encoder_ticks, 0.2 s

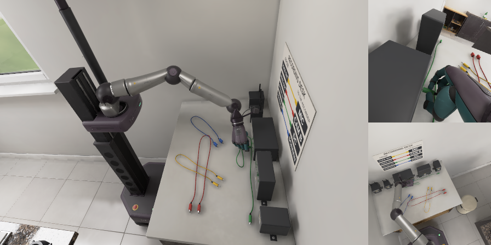R joints -22 89 -48 44 9 50 115, 759 -61 35, 32 -3 -95, -9 -100 0, 0, tips 17 36 107, 19 56 109, 7 46 63, -10 43 56, -22 42 51. Torso joints 807. Base. Camera 692 -762 911, -24 70 -68, 97 17 -18
1799,3062,1506,2549,2150,2612,3361,0,17,36,107,19,56,109,7,46,63,-10,43,56,-22,42,51,807,0,0,2048

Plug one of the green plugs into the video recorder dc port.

1809,3071,1505,2520,2149,2625,3363,0,21,53,95,22,38,96,7,46,63,-10,43,56,-21,42,51,807,0,0,2048
